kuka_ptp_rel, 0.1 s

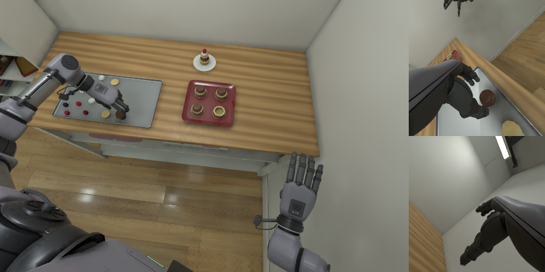R joints -29 20 141 162 12 -162, 416 -172 1003, 90 -3 -43, 42 30 86, 96, tips 15 -12 123, 26 105 124, 5 106 125, -16 106 122, -40 102 103. L joints -3 69 85 107 -83 -88, 367 543 871, 1 0 -100, -18 98 0, 62, tips 15 -8 125, 24 -85 125, 5 -85 125, -11 -40 66, -27 -37 60. Torso joints 437. Base. Camera 209 26 1524, 32 17 -93, 46 -89 0

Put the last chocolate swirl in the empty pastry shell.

R: PTP_REL {A1 -0.02, A2 -0.06, A3 -0.01, A4 0.09, A5 -0.03, A6 -0.13}
L: GRIP(61.7)
